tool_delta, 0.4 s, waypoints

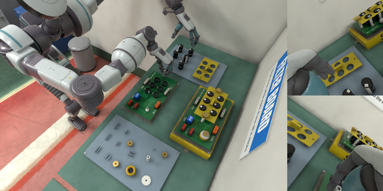R 140 834 788, 5 100 -6, 84 -8 -54, 0, tips 21 47 152, 34 65 154, 8 69 154. L 264 748 977, 0 100 -1, -84 0 54, 119, tips 21 14 152, 30 -130 154, 6 -130 154. Base. Camera 1721, 1 81 58, 100 -2 0

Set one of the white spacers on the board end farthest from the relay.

R500498525500500500501t501511496i498494498m500494497 L500500500500499500500 B500500500
